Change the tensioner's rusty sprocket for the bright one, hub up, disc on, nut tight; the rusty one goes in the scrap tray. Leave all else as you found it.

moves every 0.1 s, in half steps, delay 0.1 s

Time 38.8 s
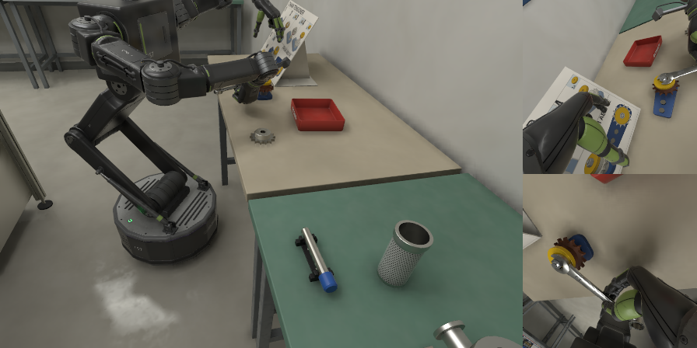C538 R482602509440513579516599496000t515538624i524554626m506553625r490543556l479542551e440572431 L508577576499600500413500549096t516511623i523397625m506399626r490459565l479461559e453553651

R498498500t503523491m499492496l500500499
R494498502500504498500t502520493i497485494m499493497
R490498502500506498500t502517493i497486494m499494497
R486498492500504500500t502516494i496487495m500495497
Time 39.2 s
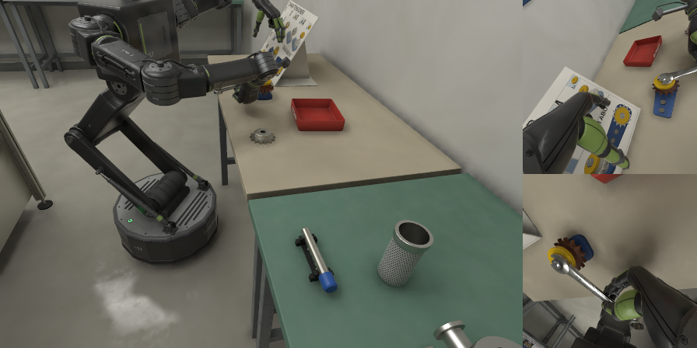C538 R482603509441513580516599496000t515538625i525554626m506554625r490543556l478542551e439573429 L508577576499600500413500549096t515512623i523395624m506394626r490459565l479461559e453553651

R482498480500502500500t502515494 L498498496500502500500t500495501i500507501m500505499
R478496476t502514495i496489495 L498502484500510500500t500489501i500515501m500511499
R478492474e480490476 L496506470500518500500t500486501i500514501m500511500
R478474474t502513496i498489496m499495498 L494510458500526500500t500487500i500511500m500513500
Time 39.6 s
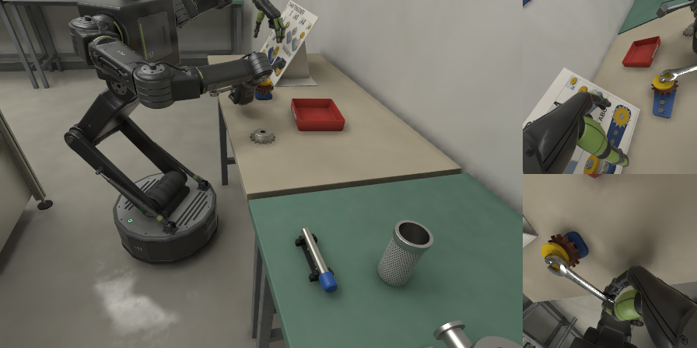C538 R478602506442513581516599496001t515538624i523554626m507554625r490543555l478542550e435572425 L508577574499600500415499553085t515504624i523406626m506402625r490459565l479461559e454552650

R478456474 L494514450500532500500t500488500i500511500m500513500
R476446468502504498500 L494514446500534498500t500487500i500511500m500512500
R470444458504510498500 L494514446498534498500t500487500i500511500m500512500
R460444442508520496500m500496498 L494514444498536500500t500489500i500511500m500512500
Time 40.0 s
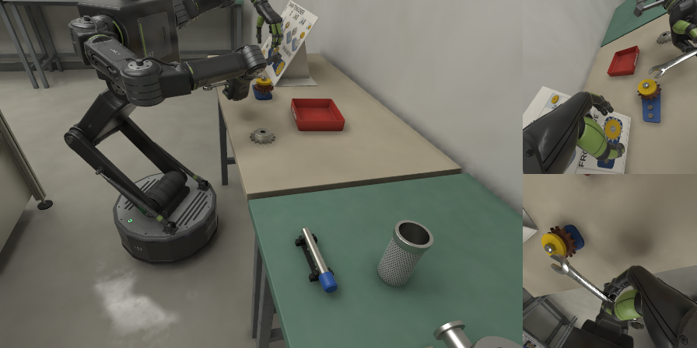C538 R474594499445513582517598496001t515538625i524554626m506554625r490543555l478542550e428568418 L508581563500600500430500572055t515488624i523420626m506417625r490459565l479461559e460551646

R454448428510528494500 L494514444500536500500t500492500i500505500m500506500
R450450418514534494500 L494512444500536500500t500498500i500504500m500505500e534488470
R450452418514534494500 L494512446500534500500t500498500m500503500e532486470
R450450420512534494500 L496514446498534500500i500503500m500502500
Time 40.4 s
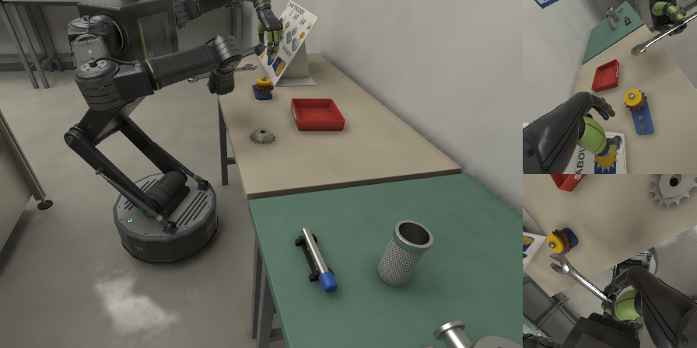C538 R465583484464508593520598500001t515538625i524554626m506554625r490543555l478542550e404566404 L507584551499600500452499588037t515480624i523428626m506427625r490459565l479461559e467548640

R450450422512534494500 L496516448498534500500t500493499i500504499m500503499r500500498l500499499
R452450424514534492500 L496514448498534498500t500499500i501500500m500501500r500500501l500499501
R452450422514534492500 L494514448500536498500l500500501
R450450422512534494500 L494514446500536500500i500498500
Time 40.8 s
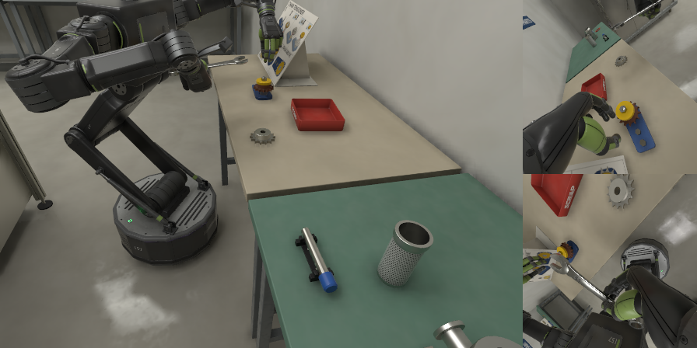C538 R456572467490500600525597503001t515538625i524554626m506554625r490543555l478542550e377563400 L506588540500600500476500597031t515476624i524430625m506429625r490459565l478461559e475548631

R450452424512532494500 L496514448498534500500t500501500m500499500
R450452426512532492500 L498512458498528500500e528502458
R452452428512532492500 L498508468500522500500e520500468
R458458440510528494500 L498504484500512500500e510496482
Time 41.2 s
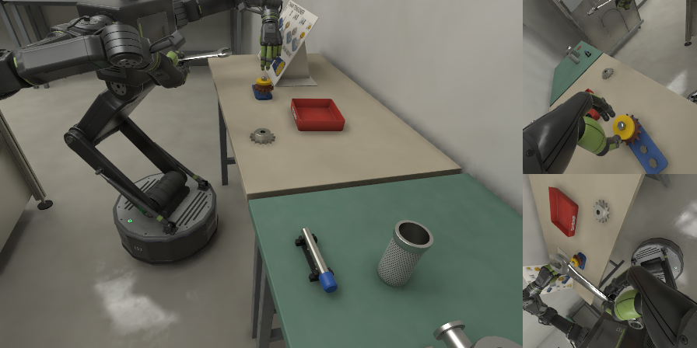C538 R446562450515491598531595504001t515538625i524554626m506554625r490543555l478542550e353560404 L506591529499600501499499600034t515478624i523429625m506428625r490459566l478461560e482548622

R468466454508522496500 Le504502494
R484480476504512498500
R496492494502504498500
hold
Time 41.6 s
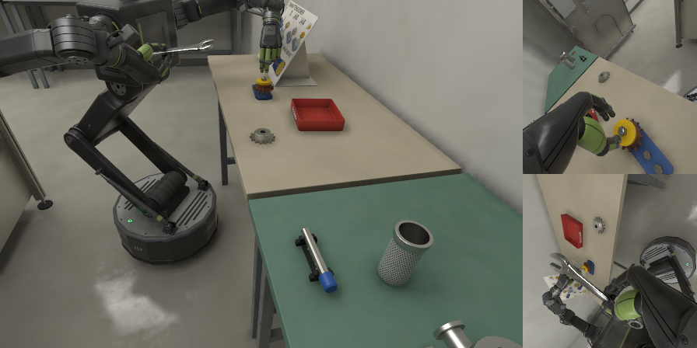C538 R441556441528486595534594504001t515538625i524554626m506554625r490543555l478542550e345558407 L506592528499600501503499600034t515478624i523429625m506428625r490459566l478461560e482549621

R500498504 L500498502
hold
hold
hold
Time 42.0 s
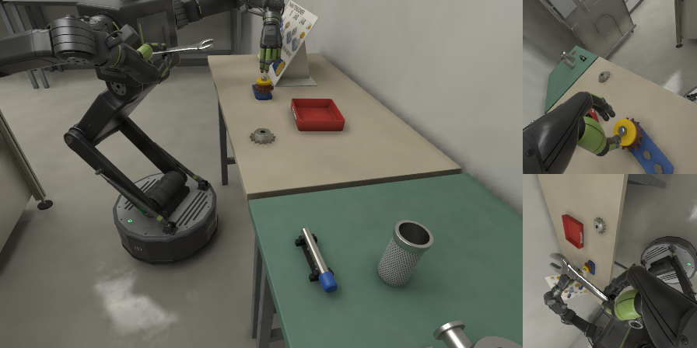C538 R442556442528485595534594505001t515538625i524554626m506554625r490543555l478542550e345558407 L506592528499600501502499600034t515478624i523429625m506428625r490459566l478461560e482549621

hold
R502498506 L500498506
hold
R500498506
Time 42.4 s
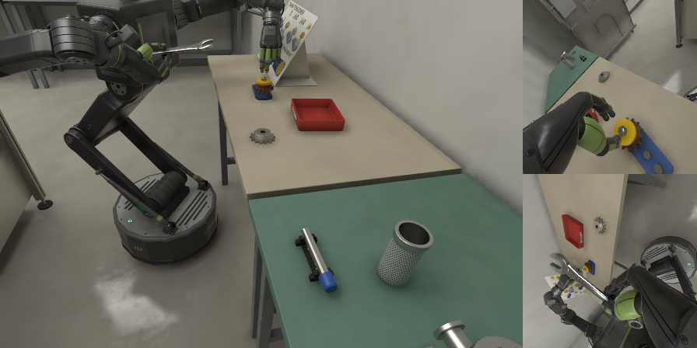C538 R442557442528485595534594505001t515538625i524554626m506554625r490543555l478542550e345558407 L506591528499600501502499600034t515478624i523429625m506428625r490459566l478461560e482549622

L500500504
hold
hold
hold
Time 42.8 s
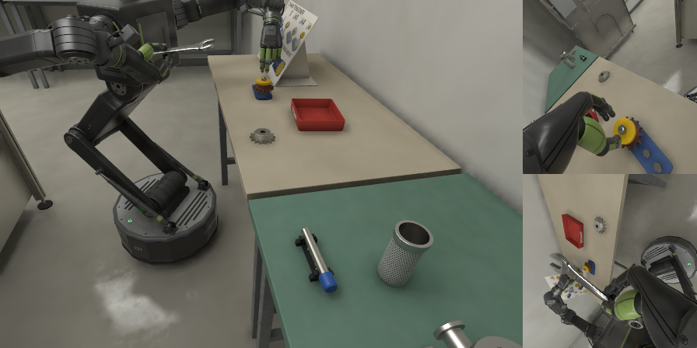C538 R442557442528485595534594505001t515538625i524554626m506554625r490543555l478542550e345558407 L506592528499600501502500600034t515478624i523429625m506428625r490459566l478461560e482549622

hold
hold
L498514502t500499500
L498528502t500494499i500502500m500502500r500500499l501500499
L498536502t500497500i500503500m500503500r500501500l501500500
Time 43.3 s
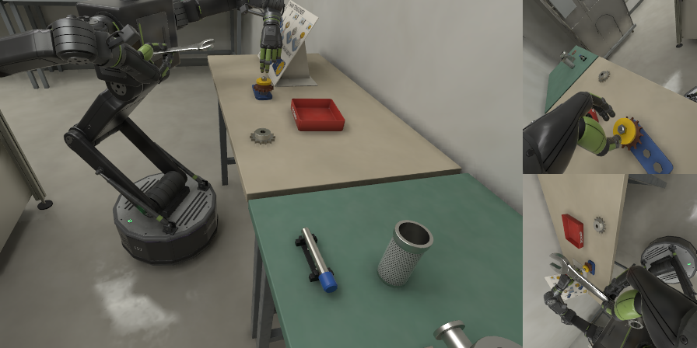C538 R442557442528485595534594505001t515538625i524554626m506554625r490543555l478542550e345558407 L506594528499600501502499600034t515477624i523429625m506428625r490459566l478461560e482550622

L498534502500506500500t500497500i500501500m500502500r500500499
L498520502500540498500t500501500i500501500m500502500r500500501
L500506500498576498500t500497500i500502500r500500499l500500499e524516458
L500500500498594500500t500499500i500501500m500501500r500501500l500499500
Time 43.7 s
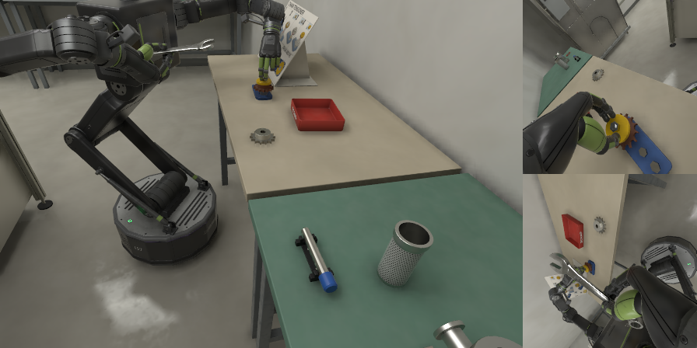C538 R442557442528485595534594505001t515538625i524554626m506554625r490543555l478542550e345558407 L506600528500600501522499597028t515474624i523431625m506431625r490460566l479461560e485554618

L500498500498600500500t500495499i500502499m500502499r500500498l500500499
L498500502500602500500t500502500i500499500m500500501r500500501l500500501e532512412
Re502504498 L498498502500602498500m500499500
L498498502500602498500r500500501
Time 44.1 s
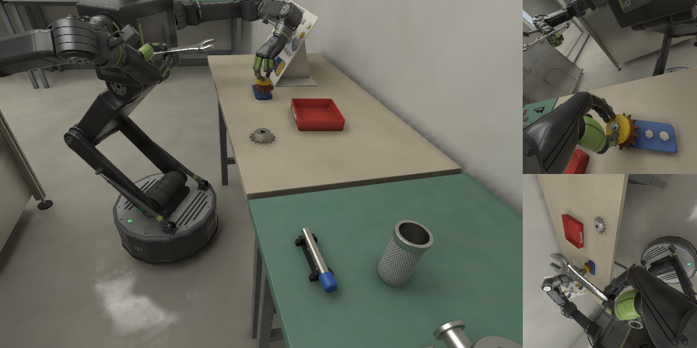C538 R442557442528485595534594505001t515538625i524554626m506554625r490543555l478542550e345559407 L506600528500600500582500558025t515472624i523432625m506432625r490460566l479461559e491556600

L498500502500596500500e514496410
L498504502500562500500
L500508504502524498500
L500508506
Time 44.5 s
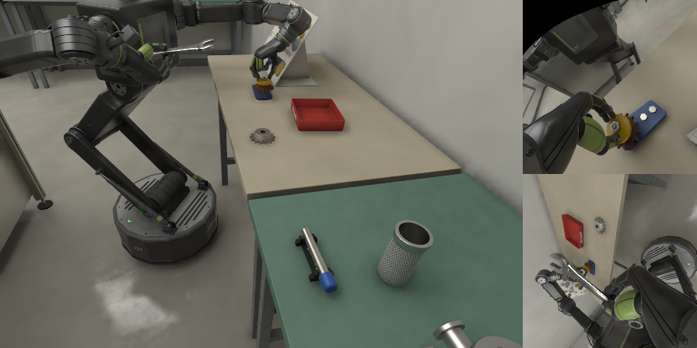C538 R442557442528485595534594505001t515538625i524554626m506554625r490543555l478542550e345559407 L506600528500600500600500505028t515474624i523432625m506431625r490460566l479461560e493557588

hold
L500502502500500500500
hold
Lt501501501
